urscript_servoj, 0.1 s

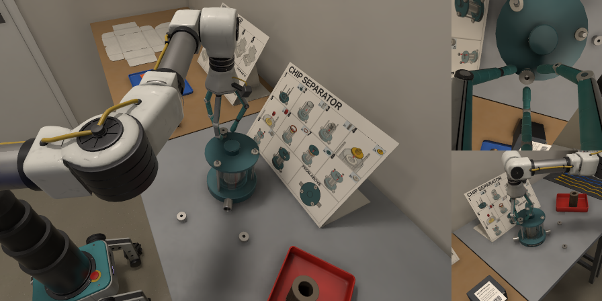R joints 95 28 -86 86 93 -96 -112, 656 -111 174, 0 0 -100, -98 18 0, 40, tips 0 -26 200, 23 13 200, -23 13 199. Torso joints 377. Base. Camera 421 -658 705, 28 64 -72, 91 -41 -1
servoj([1.6604, 0.4906, -1.5050, 1.5009, 1.6175, -1.6736, -1.9492])
rq_move(196)
set_thumb([0.000, -0.026, 0.200])
set_index([0.023, 0.013, 0.200])
set_middle([-0.023, 0.013, 0.199])
set_torso([0.377])
set_base([0.000, 0.000, 0.0000])

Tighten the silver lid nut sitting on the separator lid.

servoj([1.6584, 0.4922, -1.5028, 1.5037, 1.6159, -1.6729, -1.9868])
set_index([0.023, 0.014, 0.200])
set_base([0.000, 0.000, -0.0003])
